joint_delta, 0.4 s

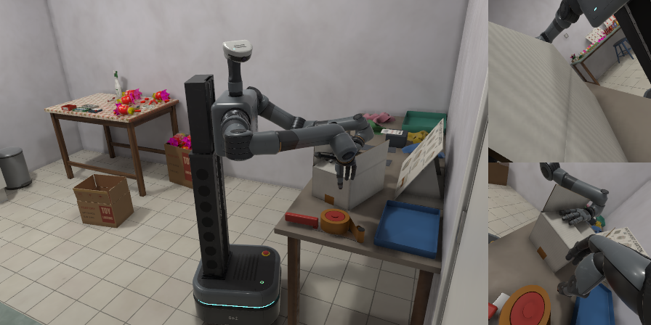R joints 31 96 -29 113 129 -60 -55, 492 -292 176, 3 8 -100, 28 96 8, 50, tips 17 13 123, 27 80 125, 6 80 125, -16 81 121. L joints 48 18 -26 72 104 -102 -76, 509 -24 107, -28 -36 -89, 55 70 -46, 62, tips 24 -70 91, 33 -142 97, 6 -153 101, -22 -147 94. Torso joints 583. Base. Camera 324 -1571 820, -15 90 -40, 99 14 -5

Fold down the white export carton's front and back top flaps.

R497547492520474616647500t500500500i500500499m500500500r500500500 L495493501477503498483501t501501501i500502502m500500500r500500500 B500500500
